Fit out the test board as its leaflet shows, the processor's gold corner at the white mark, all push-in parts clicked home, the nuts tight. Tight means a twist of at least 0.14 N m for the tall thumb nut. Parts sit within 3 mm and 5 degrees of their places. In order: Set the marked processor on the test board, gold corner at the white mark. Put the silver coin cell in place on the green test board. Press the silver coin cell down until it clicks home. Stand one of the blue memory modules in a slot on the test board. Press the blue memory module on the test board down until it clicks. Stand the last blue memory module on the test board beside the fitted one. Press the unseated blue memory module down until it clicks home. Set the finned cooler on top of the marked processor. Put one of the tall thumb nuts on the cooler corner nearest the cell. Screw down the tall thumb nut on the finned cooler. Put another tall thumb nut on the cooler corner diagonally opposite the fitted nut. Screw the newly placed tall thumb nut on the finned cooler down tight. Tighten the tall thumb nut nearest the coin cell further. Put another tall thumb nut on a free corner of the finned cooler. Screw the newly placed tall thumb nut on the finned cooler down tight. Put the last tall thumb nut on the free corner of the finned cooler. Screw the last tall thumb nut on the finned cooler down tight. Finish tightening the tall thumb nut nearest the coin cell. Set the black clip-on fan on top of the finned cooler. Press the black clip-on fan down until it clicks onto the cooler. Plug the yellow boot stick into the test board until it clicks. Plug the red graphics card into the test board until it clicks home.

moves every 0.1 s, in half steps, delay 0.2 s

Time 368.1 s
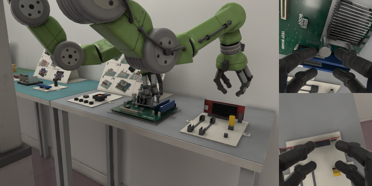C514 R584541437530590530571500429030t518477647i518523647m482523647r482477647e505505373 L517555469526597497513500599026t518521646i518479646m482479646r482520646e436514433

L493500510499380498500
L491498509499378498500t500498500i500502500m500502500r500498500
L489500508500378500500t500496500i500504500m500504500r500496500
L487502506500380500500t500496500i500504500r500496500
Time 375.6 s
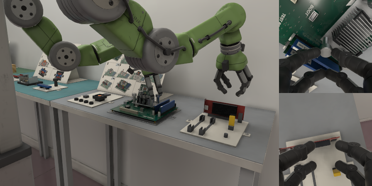C514 R584541437530590530571500429030t518477647i518523647m482523647r482477647e505505373 L517556469525597496516500599015t518515647i518485647m482494644r482507644e437512434

L490500490500622500500t500495498i500507497m500499500r500501500
L487500492500622500500i500506498r500501500e541472527
L487498495500622500500t500496498i500505498m500499500e541470520
L485498496500622500500t500494498i500508498m500502500r500498500
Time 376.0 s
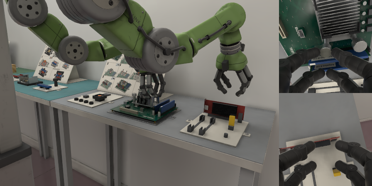C514 R584541437530590530571500429030t518477647i518523647m482523647r482477647e505505373 L515556466513597478587500550015t518515647i518484646m482492645r482509644e444507440

L484498499500622500500t500491497i500513496m500507498r500493498
L485498503502622499500t500489496i500518493m500511495r500489496
L485498506502622499500t500495498i500509497m500504498r500496498
L489498508500620500500t500501500i500499500m500498501r500503501
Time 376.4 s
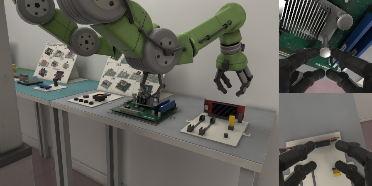C514 R584541437530591530571500429030t518477647i518523647m482523647r482477647e505505373 L512556466490597476593500463015t519514646i518484647m482494644r482507644e452499442

L493498505500568500500t500502500m500496501r500504501
L500496497500472500500t500502500i500498500m500496501r500504501
L505496494499404498500t500503500i500498500m500496500r500504500
L507496493499382498500t500503500i500498500m500496500r500504500
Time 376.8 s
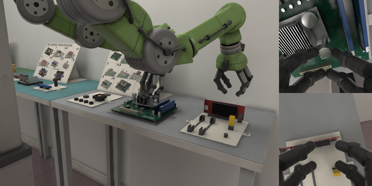C514 R584541437530590530571500429030t518477647i518523647m482523647r482477647e505505373 L510556467478597486556501417018t519516646i518482647m482492645r482509645e454496441

L507496493500380500500t500503500i500496500m500496500r500504500
L508496497500380500500i500498500m500493501r500506501
L510498500500380500500t500502500i500500499m500493501r500506501
L510498503500378500500m500493501r500505501
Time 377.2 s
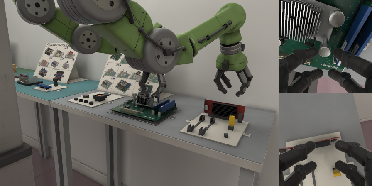C514 R584541437530591530571500429030t518477647i518523647m482523647r482477647e505505373 L513555466497597475599500488024t519519646i518479647m482488645r482514645e448503441

L508500504500380500500r500504501
L507498507499380498500m500497501
L505498511499378498500
L501500512500378500500
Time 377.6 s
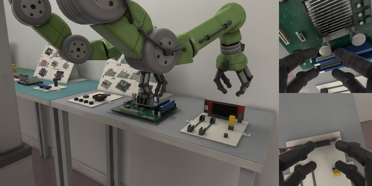C514 R584541437530590530571500429030t518477647i518523647m482523647r482477647e505505373 L516555467518597482572500570025t519521646i518480646m482480646r482519646e440511437

L498500511500378500500
L496498512500378500500
L495498511500380500500
L493500510500380500500
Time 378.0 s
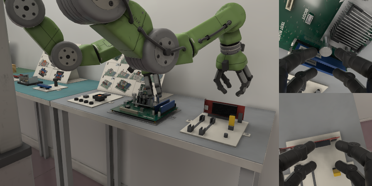C514 R584541437530590530571500429030t518477647i518523647m482523647r482477647e505505373 L517555470526597503490500599025t519521646i518480646m482479647r482520646e435514431

L490500510502380499500t500496500i500504500m500505500r500496500
L487502506500378500500
L485502503499378498500t500496500m500505500r500496500
L484502502500380497500i500501500m500501500r500499500
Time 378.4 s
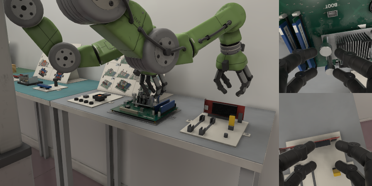C514 R584541437530590530571500429030t518477647i518523647m482523647r482477647e505505373 L515555473514597522416499555022t519519646i518481646m482481647r482519646e439514429

L487500499502406499500t500488495i500517493m500518492r500483493
L493498500500454500500t500473486i500537479m500537478r500464479
Lt500464476i500548463m500547463r500454464
Lt500467479i500544468m500534474r500465474
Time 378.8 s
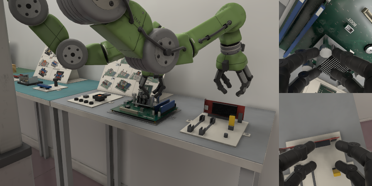C514 R584541437530590530571500429030t518477647i518523647m482523647r482477647e505505373 L512556473496596526402500483014t519515646i518485645m482492643r482509643e444511430

Lt500469482i500541472m500531478r500468478
L500500500500528500500t500473485i500538477m500528482r500472482
L504504499500574503500t500479489i500533480m500526484r500473484
L508506497501608502500t500480490i500532481m500525485r500475485
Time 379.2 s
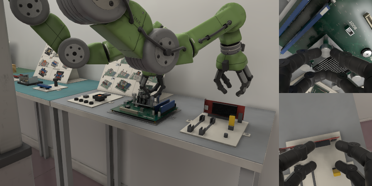C514 R584541437530590530571500429030t518477647i518523647m482523647r482477647e505505373 L513555473496597526401501483005t519510643i518489644m482496641r482505642e444511430

L507506495500620500500t500481491i500529483m500523486r500477486
L505506494500622500500t500483492i500526485m500520488r500479488
L506506491500622500500t500486494i500523488m500517491r500483491
L505506489500624500500t500489496i500519491m500513494r500487494
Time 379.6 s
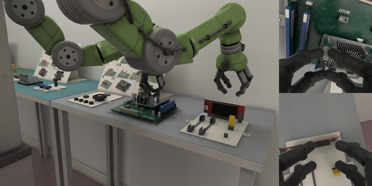C514 R584541437530590530571500429030t518477647i518523647m482523647r482477647e505505373 L515555473515597521418500557005t519510644i518489645m482496642r482506642e437514429

L502506489500622500500t500491497i500516493m500510496r500490496
L499506488502622499500t500494498i500513495m500507497r500493497
L498508487502624499500t500497498i500509496m500503498r500496498
L496508488500624500500t500499500i500505498m500500499r500499500
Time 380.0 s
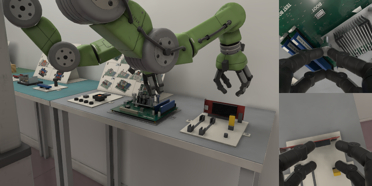C514 R583541437530590530571500429030t518477647i518523647m482523647r482477647e505505373 L517555470525597502492500600004t519509644i518489645m482495643r482506643e436513433

L492508489499622498500t499501501i500503499m500498501r500502501
L490506490499622498500t499502501i500502500m500498501r500503501
L489506491500624500500
L487506492498622501500t500503501i500501500m500498501r500503501e539470521
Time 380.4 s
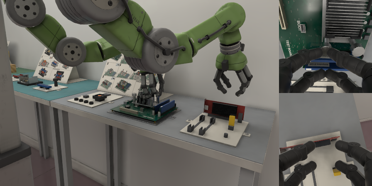C514 R583541437530590530571500429030t518477647i518523647m482523647r482477647e505505373 L516555467518597482573499568005t519509644i518488645m482493644r482508644e442508438

L485506496498622501500t500502502i500502500m500499501r500501501e540470515
L484506499500624500500t500501501i500504499m500501500r500499500
L486506500500624500500t500499501i500506499m500503499r500496499
L485506503498622501500t500501501i500505499m500501499r500497499
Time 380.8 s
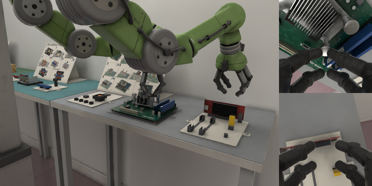C514 R584541437530590530571500429030t518477647i518523647m482523647r482477647e505505373 L513555466496597475599500486005t518509644i518487645m482491645r482510645e450501442

L487506506498622501500t500506502i500500501m500495501r500504501
L491506504498570501500t500511502i500494501m500488502r500511502
L497506495498476501500t501512502i500491501m500487502r500513502
L503504490497406500500t501511502i500490502
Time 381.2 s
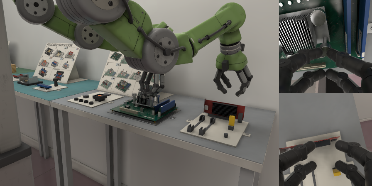C514 R584541437530590530571500429030t518477647i518523647m482523647r482477647e505505373 L510555467479597487555501416006t518510645i518487645m482491645r482510645e455495440

L506500491497382500500t500504501i500491502m500495501
L508496494499380498500t500501500i500496501
L508498497500380500500i500499500
L509498499500378500500i500501500
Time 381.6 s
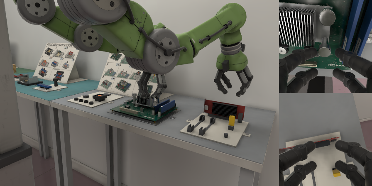C514 R584541437530591530571500429030t518477647i518523647m482523647r482477647e505505373 L512555466491597476594500466028t519522647i518478647m482479646r482521646e450501442

L510498503499378498500i500502500
L508500504499378498500
L509498509500380500500
L505498511500380500500
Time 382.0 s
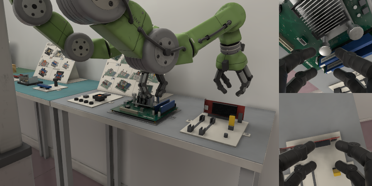C514 R584541437530590530571500429030t518477647i518523647m482523647r482477647e505505373 L515555466514597479585499553027t519521647i518478647m482479647r482521646e441509438

L503500510499380498500
L500500510499380498500
L496498512500380500500
L494498512500378500500
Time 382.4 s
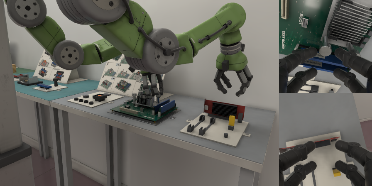C514 R584541437530591530571500429030t518477647i518523647m482523647r482477647e505505373 L517555469526597497513500599026t519521647i518479647m482479647r482521646e436514432

L490500510500380500500
L490500510500380500500t500495500i500505500m500505500r500495500
L487502506499378498500
L486502505499378498500t500495500i500506500m500505500
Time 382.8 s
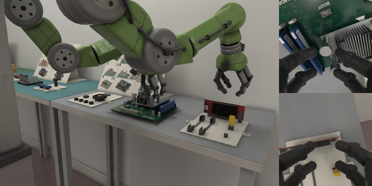C514 R584541437530590530571500429030t518477647i518523647m482523647r482477647e505505373 L516555472518597518431499572026t519521647i518479647m482479647r482521646e437514429

L484502502500380500500t500499499i500502499m500502499
L487500499500406500500t500486494i500522490m500521491r500479491
L492500499502454499500t500473486i500538477m500537478r500463478
Lt500468481i500545469m500541471r500459471
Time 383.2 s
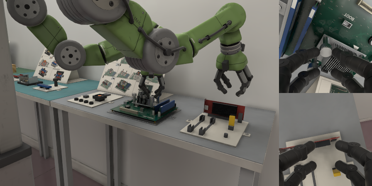C514 R584541437530590530571500429030t518477647i518523647m482523647r482477647e505505373 L513556473498597526400500493017t519517646i518484647m482485646r482516646e444511430

L497498500500500500500t500470483i500541473m500530479r500470479
L497500500t500473485i500538476m500527482r500473482
Lt500479489i500532481m500523486r500476486
Lt500483491i500528483m500520488r500479488
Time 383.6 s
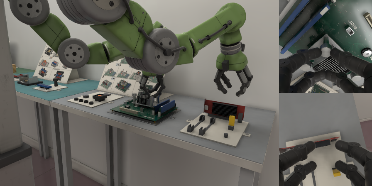C514 R584541437530590530571500429030t518477647i518523647m482523647r482477647e505505373 L513555473496596526402501481004t518510644i518489644m482496642r482505642e445510430

Lt500493497i500514493m500507497r500493497
Lt500506502i500496500m500490503r500509503
Lt500511503i500490502m500484504r500515504
Lt500513504i500488503m500485504r500514504
Lt500514504i500488503
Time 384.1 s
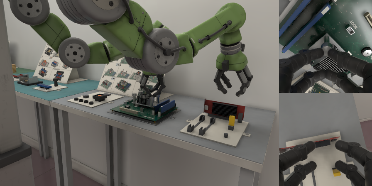C514 R584541437530590530571500429030t518477647i518523647m482523647r482477647e505505373 L513555473496596526402501481005t518511643i518489644m482492643r482509643e445510430

Lt500510502i500495501
Lt500501500i500499500
Lt500497499i500502499
Li500502500
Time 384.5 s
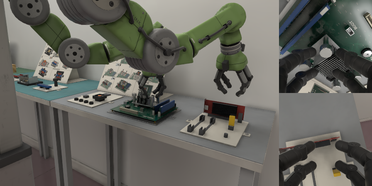C514 R584541437530591530571500429030t518477647i518523647m482523647r482477647e505505373 L512556473495597526402500481032t518525647i518477647m482479646r482520647e445511430

L497500500t500494500i500505500m500505500r500495500
Lt500495500
Lt500495500i500505500m500505500r500495500
Lt500498499i500502499m500501499r500498499
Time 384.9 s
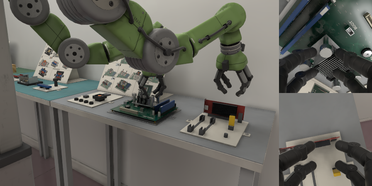C514 R584541437530590530571500429030t518477647i518523647m482523647r482477647e505505373 L512556473495597526402500482023t518520647i518480647m482481647r482519647e444511430

Lt500489496i500516494m500515494r500485494
Lt500478490i500531484m500530484r500470484
Lt500469482i500543472m500541473r500460473
Lm500532478r500468477
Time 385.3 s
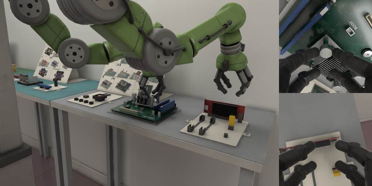C514 R584541437530590530571500429030t518477647i518523647m482523647r482477647e505505373 L512556473495596526402500482015t518516646i518485646m482490644r482509644e444511430

Lt500473485i500538477m500527483r500472482
Lt500476487i500535480m500524486r500476485
Lt500477489i500533482m500522488r500478487
Lt500479490i500531484m500520489r500479489
Lt500480491i500529485m500519490r500481490
L499498498500526500500t500481492i500527487m500517491r500483491
L504498499500574500500t500483492i500525488m500515492r500485492
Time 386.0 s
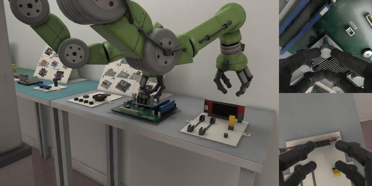C514 R584541437530590530571500429030t518477647i518523647m482523647r482477647e505505373 L512556473495596526402500482013t518515646i518486646m482495643r482505643e444511430

L508498497500608500500t500484493i500523489m500513493r500487493
L509498496500618500500t500486494i500520491m500510495r500489495
L510498493500620500500t500487495i500518492m500509496r500491496
L507498490500620500500t500488495i500517493m500508496r500492496
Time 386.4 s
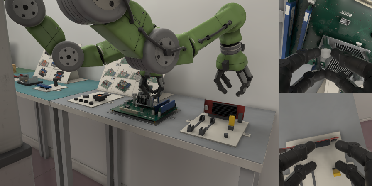C514 R584541437530590530571500429030t518477647i518523647m482523647r482477647e505505373 L515556473512597523412500548013t518515646i518485646m482494643r482505643e438514429

L505498489500620500500t500489496i500516494m500507497r500493497
L504498488500620500500i500515495m500506498r500494498
L500498486500620500500t500490496i500514495m500505498r500495498
L498498487500620500500t500491496i500513495m500504498r500496498
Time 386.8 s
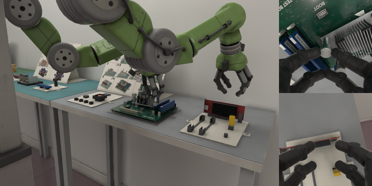C514 R584541437530590530571500429030t518477647i518523647m482523647r482477647e505505373 L517556470525597505483500598014t518515646i518485646m482494643r482506643e435514431

L494500487500620500500t500492497i500511496m500502499r500498499
L492498489500622500500t500494498i500509497m500501500r500499500
L490498490500622500500r500499500
L487498492502620499500m500501500
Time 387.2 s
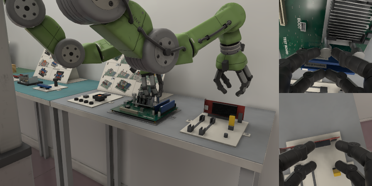C514 R584541437530590530571500429030t518477647i518523647m482523647r482477647e505505373 L516556467519597483566500575015t519515646i518485647m482493644r482506644e440510437

L487500495502620499500t500495498m500500499r500500499e540468518
L485500496500622500500i500508497m500499500r500501500e542466514
L484498499500622500500t500496498i500507497m500498500e543466512
L485498503500622500500t500495498i500510497m500501500r500499500
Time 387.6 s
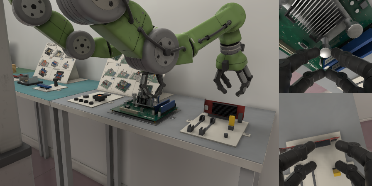C514 R584541437530590530571500429030t518477647i518523647m482523647r482477647e505505373 L513556466499597474600500496015t519515646i518484647m482492644r482507644e448503441

L486498505502620499500t500497500i500505499m500501500
L487498506502622499500t500500501i500501500m500501500r500499500
L493498505501568502500t500501500i500499500m500499500r500501500
L499498496501474502500t500502500i500499500m500498500r500502500
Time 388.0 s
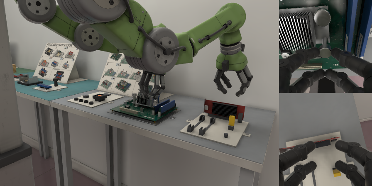C514 R584541437530590530571500429030t518477647i518523647m482523647r482477647e505505373 L510556467480597484560500420016t519516647i518483647m482492644r482507644e454497441

L504496492502406499500t500503499i500499499m500497500r500503500
L507496493499382498500t500504500i500498499m500496500r500504500
L508496494499380498500i500497499m500492501r500509501
L509498499500380500500t500502500m500492502r500509502
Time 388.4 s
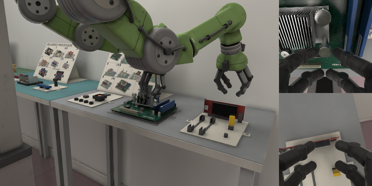C514 R584541437530591530571500429030t518477647i518523647m482523647r482477647e505505373 L512556466489597477590500456022t519519646i518481647m482489644r482510644e452500442

L508498501500380500500i500499500m500492502r500508502
L508498501500378500500r500505501
L508498504500378500500r500503501
L507500507499378498500
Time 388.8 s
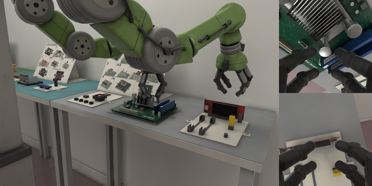C514 R584541437530590530571500429030t518477647i518523647m482523647r482477647e505505373 L515555466511597477591500542026t519520646i518479646m482481646r482519646e444507439

L505500511499380498500
L504500512500380500500r500501500
L501498512500380500500
L496498512500380500500
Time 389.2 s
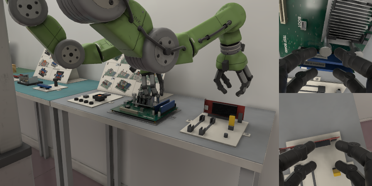C514 R584541437530590530571500429030t518477647i518523647m482523647r482477647e505505373 L517556469525597494523500597025t519520646i518479646m482480646r482520647e437513434

L493500510500378500500
L493498510502378499500
L490500510500380497500t500495500i500505500m500504500r500495500
L486502508499380498500
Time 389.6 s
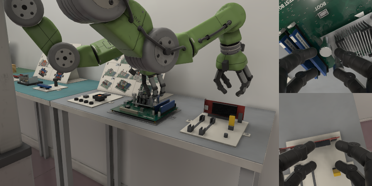C514 R584541437530590530571500429030t518477647i518523647m482523647r482477647e505505373 L516555472520597516439499579025t519520646i518479646m482480646r482521647e436514430

L485502503500378500500r500495500
L486502500500380500500t499500500i500501500m500500501r500499500
L487500499500408500500t500486494i500521491m500520492r500480491
L493498500500454500500t500472485i500538477m500537478r500463477
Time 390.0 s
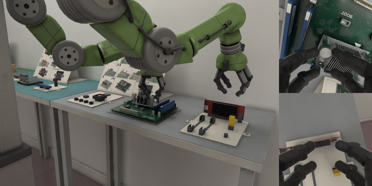C514 R584541437530590530571500429030t518477647i518523647m482523647r482477647e505505373 L513556473501596526400500502018t519517647i518483647m482483646r482516647e442512429

Lt500467480i500544469m500542470r500458470
Lt500471483i500539475m500529480r500472481
Lt500473485i500537477m500526483r500474484
L500498500499526498500t500475488i500534481m500523487r500478488
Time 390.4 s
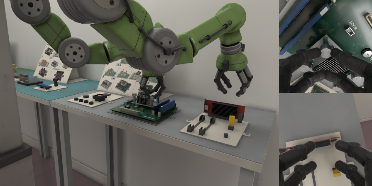C514 R584541437530591530571500429030t518477647i518523647m482523647r482477647e505505373 L512556473495596526402500482012t519514645i518486645m482495642r482504641e444510430

L506498498500572500500t500476488i500533482m500522487r500479488
L509498496500608500500t500477489i500532483m500521488r500479488
L509498496500620500500t500478489i500530484m500520488r500481489
L507498493500620500500t500479490i500529485m500518490r500483490
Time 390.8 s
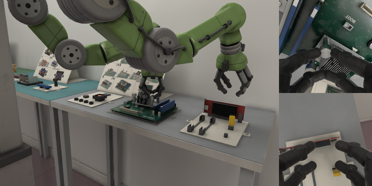C514 R584541437530590530571500429030t518477647i518523647m482523647r482477647e505505373 L514556473507597525404499528013t519514646i518486645m482494642r482504642e440513429

L507498490500620500500t500481491i500527486m500517491r500484491
L506498488500620500500t500481492i500526487m500516492r500485492
L502498486500620500500t500482492i500525488m500515492r500486493
L500498486500622500500
